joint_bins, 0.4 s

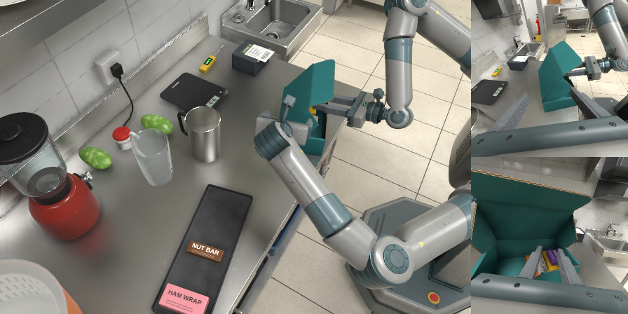R joints 123 -6 -117 126 -132 105 141, 595 46 102, 97 -11 -22, -12 -99 -1, 40. L joints 104 58 -81 84 -40 77 -50, 637 265 204, 10 -82 -56, -99 -15 3, 107. Torso joints 547. Base. Camera 459 981 968, 27 -55 -79, -91 -42 -1

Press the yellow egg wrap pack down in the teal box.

128 128 128 128 128 128 128 80 129 152 120 188 117 90 151 194 127 128 128 128
